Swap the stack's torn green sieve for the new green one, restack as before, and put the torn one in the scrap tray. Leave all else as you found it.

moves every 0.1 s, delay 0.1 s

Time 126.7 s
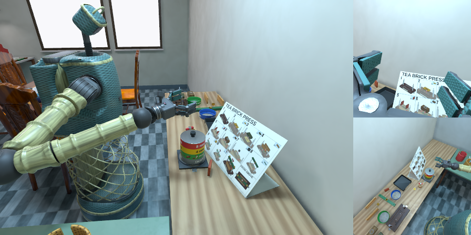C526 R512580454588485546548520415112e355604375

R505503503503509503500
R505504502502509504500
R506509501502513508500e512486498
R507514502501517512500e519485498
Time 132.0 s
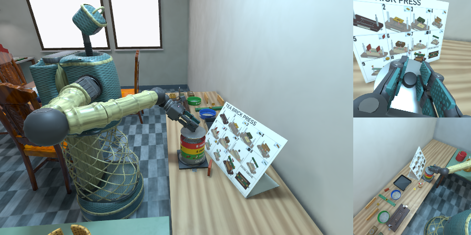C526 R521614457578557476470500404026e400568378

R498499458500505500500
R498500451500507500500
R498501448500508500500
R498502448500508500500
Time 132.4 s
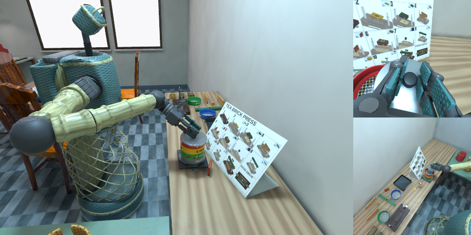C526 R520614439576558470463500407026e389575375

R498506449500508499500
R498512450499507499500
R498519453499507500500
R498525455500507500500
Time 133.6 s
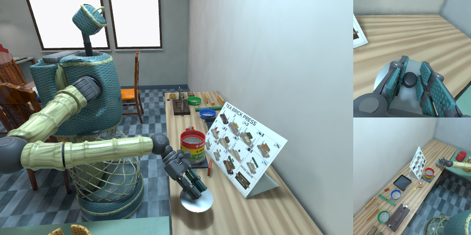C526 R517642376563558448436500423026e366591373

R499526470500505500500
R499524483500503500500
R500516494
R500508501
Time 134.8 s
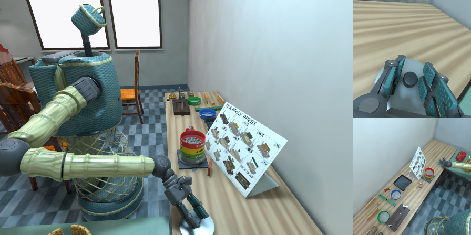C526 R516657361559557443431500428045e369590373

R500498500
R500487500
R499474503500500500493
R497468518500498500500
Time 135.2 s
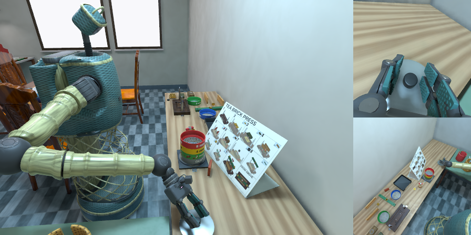C526 R516654361559557443431500428044e368591373

R496468534500495500500
R495473545500494500500
R495478550500494500500
R495479552500493500500
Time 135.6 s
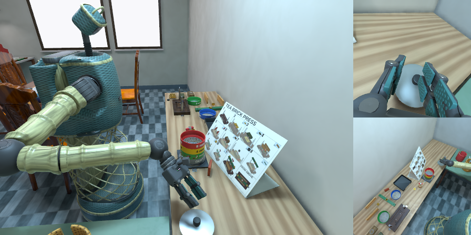C526 R514641374562557447435500424037e364592373

R495479552500493500500
R494480552500493500500
R495480552500493500500
R495480551500493500500
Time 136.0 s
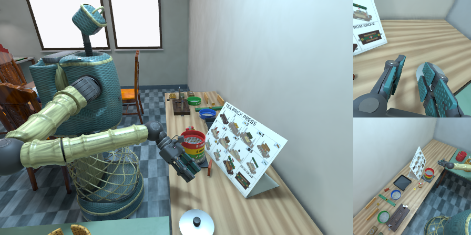C526 R512632397568557453443500418037e365591373

R495480550500493500500
R494481551500493500500
R494481553500493500500
R495484553500493500500
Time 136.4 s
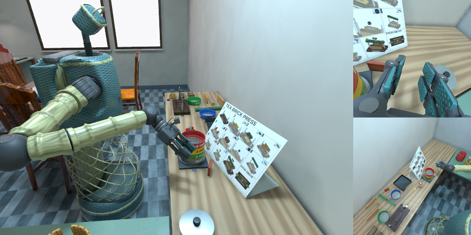C526 R510623419572557461452500412037e371587373

R495489552500493500500e526485501
R496494543500494501500
R496497533501495501500
R498497517
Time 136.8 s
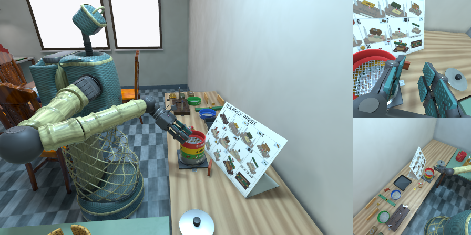C526 R508618441576557468461499408037e381581374

hold
R500500500500500500500
hold
R501502500
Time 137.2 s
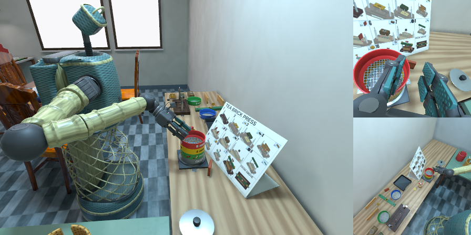C526 R508618445576557470463500407037e383579374

R508511498
R515520495500501500500
R518524494
R517522494500501499483
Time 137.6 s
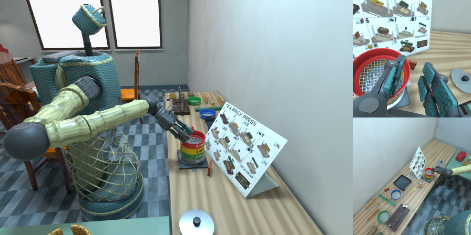C526 R511622444576557469462500407037e386579374

R510515496
R505508499
hold
R500500501
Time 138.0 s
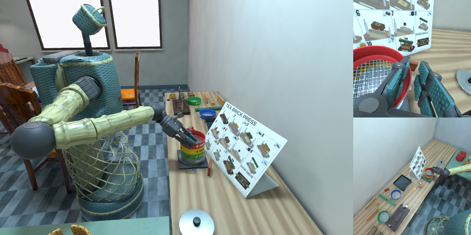C526 R516630441576557468461500408020e390578375

R500500500500500500480
hold
hold
hold
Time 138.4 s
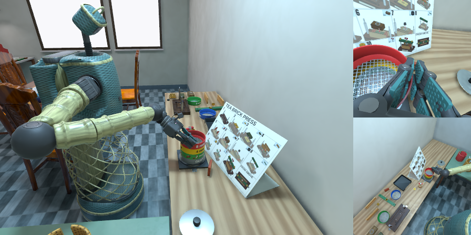C526 R516630441576557468461500408006e390578375

hold
R499501501502500499500
R499503500505500498500
R499503500507500498500
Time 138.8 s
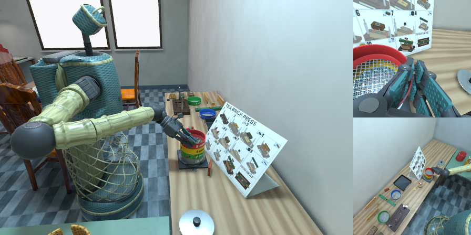C526 R516630441577556469461502408005e389578375

R499501500506500498500
R500495500502500499500
R500487501499500501500
R500480502495500502500
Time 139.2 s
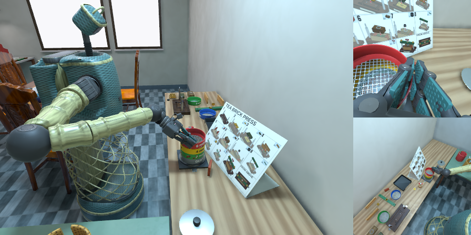C526 R516629441578556472462508408005e386580374

R500479503493500503500
R500486502
hold
R500499500
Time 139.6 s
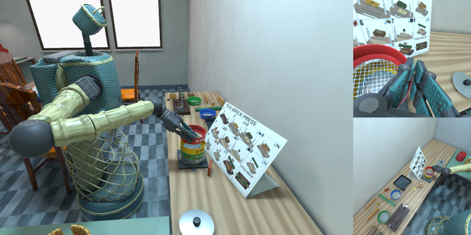C526 R516622442576557468462500408005e389577375

hold
R501499499
R504499489500501500500
R508500476500503500500
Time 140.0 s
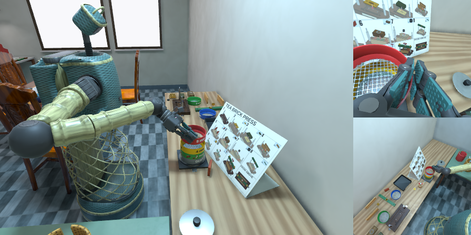C526 R517622441576557468461500408005e388577375

R512500463500504500500
R515500454500505500500
R516500451500505499500
R516502452500505499500
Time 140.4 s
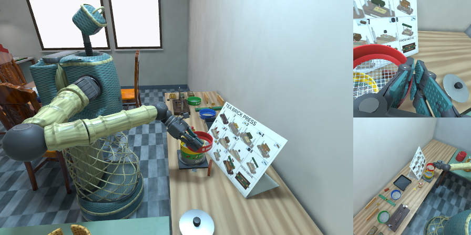C526 R522623423573557463455500410005e384579374

R515507453500506500500
R515512453500506500500
R515517455499505500500
R514521456499504500500
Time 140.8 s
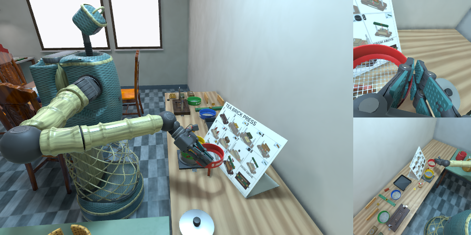C526 R529627401570557457448500415005e381581374

R514523458500504500500
R514524458500505500500
R514524458500505500500
R514524458500505500500
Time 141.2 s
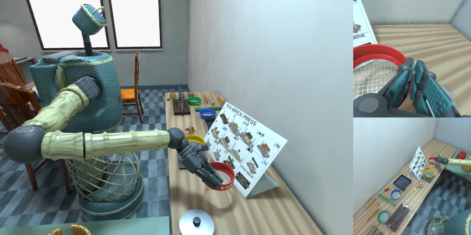C526 R535638381567557452442499418005e384581374

R514525459500505500500
R513526463500504499500
R508527474499503499500e513504502
R504525487
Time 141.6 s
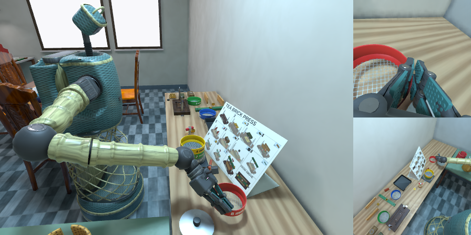C526 R541649363563557448437499422005e391580375

R501518497500500500500
R500510502
hold
R500499504
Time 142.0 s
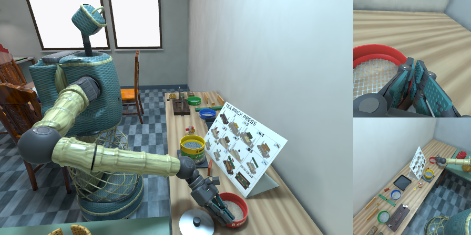C526 R541657361563557447437499423005e394581375

hold
hold
hold
hold
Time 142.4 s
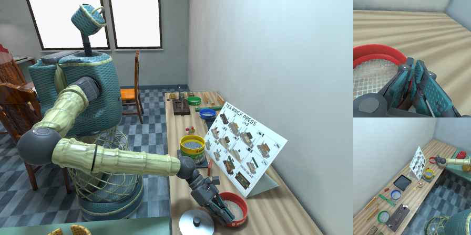C526 R542657361563557447437499423005e394581375

hold
R499499502
hold
hold
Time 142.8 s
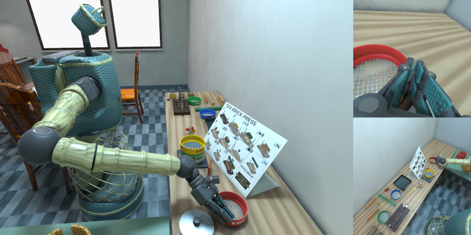C526 R541657362563557447437498423005e394581375

hold
R499501499500500500516
hold
R500500500
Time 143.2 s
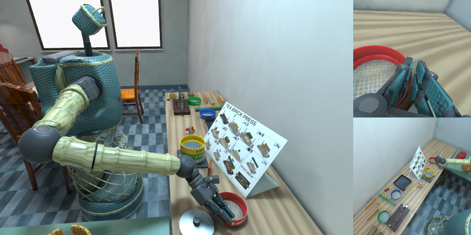C526 R541657362563557447437498423020e394581375

hold
R500499500
R499488500
R498475502500500500516
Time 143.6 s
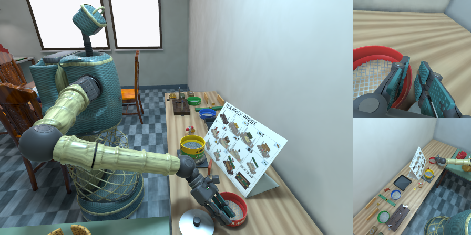C526 R541656362563557447437498423022e394581375

R494468514500499500500
R489467527500498500500
R485474538500496500500
R482482545500495500500
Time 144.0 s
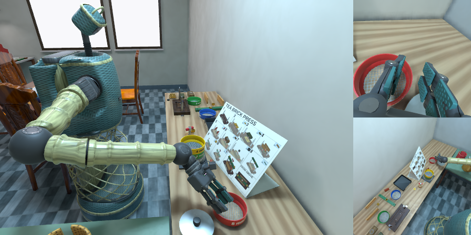C526 R538643369564557449439499421038e388581374

R481487548500495500500
R481487548500495500500
R481488548500495500500
R481488547500496501500
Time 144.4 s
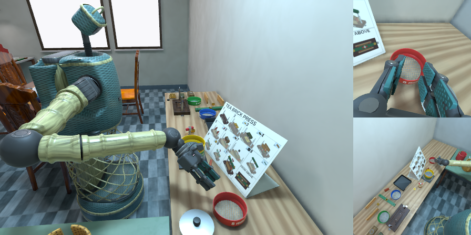C526 R530637390568557454445499417038e381583373

R481489545501496501500
R481489545501495500500
R480490544501495500500
R480490544500495500500
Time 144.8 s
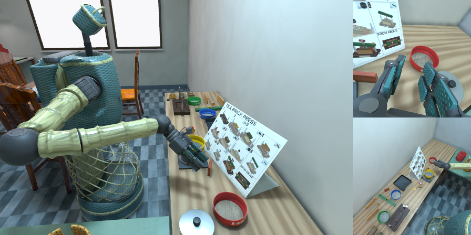C526 R522631410571557459451499413038e378584373

R481489547500495500500
R481489548500495500500
R481492548500495501500
R481495545501495501500
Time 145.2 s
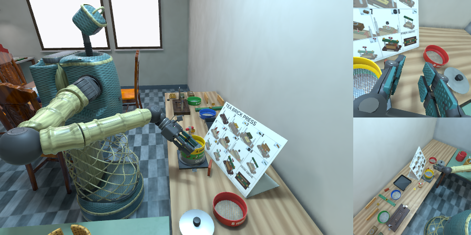C526 R513627431574557464457499410038e379582373

R485498537501496500500
R489499527500497500500
R494500514
R499500505
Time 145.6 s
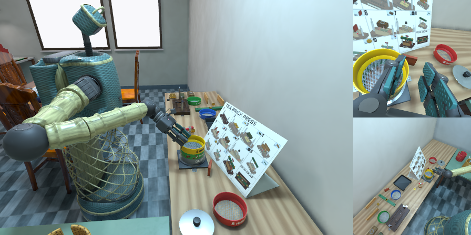C526 R507626445576557469462499407038e384579374

hold
hold
R500499500
hold
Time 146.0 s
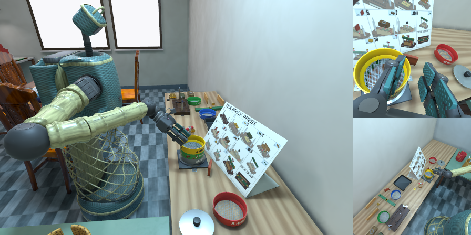C526 R508626445575558469462500407038e385579374

R504505499
R512515496
R518522494e513501502
R518523494501501500500
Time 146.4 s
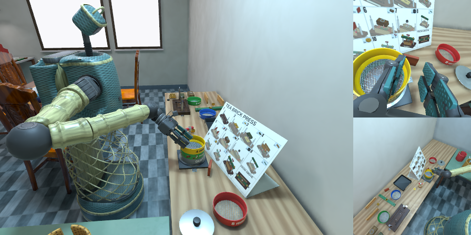C526 R511630444575558469462500407038e387579374

R513519495501501500482
R508511497
R503505499
R500501500
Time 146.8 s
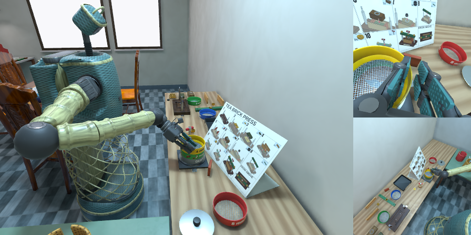C526 R516637442575558469461500408020e392579375

hold
R500500501500500500480
hold
hold
